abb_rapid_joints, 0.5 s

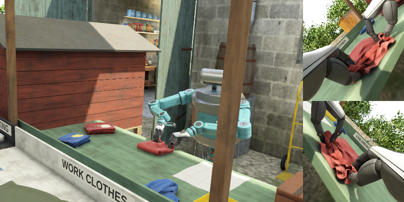R joints 80 41 -80 109 19 -48 62, 629 -80 19, 39 18 -90, 81 39 43, 0, tips 16 44 122, 21 56 125, 4 55 124. L joints 88 37 -89 107 17 -48 70, 631 56 22, 39 -18 -90, -81 40 -43, 3, tips 17 -40 123, 21 -59 125, 4 -57 124. Torso joints 167. Base. Camera 2073 1305 718, -69 -70 -20, -72 69 6
T_ROB_R: MoveAbsJ [80.0,40.6,-79.9,108.7,18.5,-47.7,61.8], vmax, fine, tool0;
T_ROB_R: g_MoveTo 0.0;
T_ROB_R: Set_thumb [15.7,44.0,121.7];
T_ROB_R: Set_index [21.1,55.6,124.7];
T_ROB_R: Set_middle [4.4,54.6,123.7];
T_ROB_L: MoveAbsJ [87.8,37.0,-89.0,107.2,17.0,-48.2,69.9], vmax, fine, tool0;
T_ROB_L: g_MoveTo 2.8;
T_ROB_L: Set_thumb [17.1,-40.1,123.1];
T_ROB_L: Set_index [20.9,-58.8,125.3];
T_ROB_L: Set_middle [3.8,-57.0,124.5];
Set_torso [166.8];
Set_base [0.0,0.0,0.0];

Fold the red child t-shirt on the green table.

T_ROB_R: MoveAbsJ [78.4,43.5,-80.4,117.3,15.1,-52.6,65.2], vmax, fine, tool0;
T_ROB_R: Set_thumb [17.9,62.7,112.7];
T_ROB_R: Set_index [19.9,39.5,117.7];
T_ROB_R: Set_middle [4.9,49.7,121.7];
T_ROB_L: MoveAbsJ [85.5,39.5,-88.4,115.9,14.1,-54.2,72.0], vmax, fine, tool0;
T_ROB_L: g_MoveTo 0.0;
T_ROB_L: Set_thumb [18.1,-62.2,112.7];
T_ROB_L: Set_index [19.8,-40.5,117.7];
T_ROB_L: Set_middle [4.7,-49.8,121.4];
Set_base [-0.1,0.0,0.0];
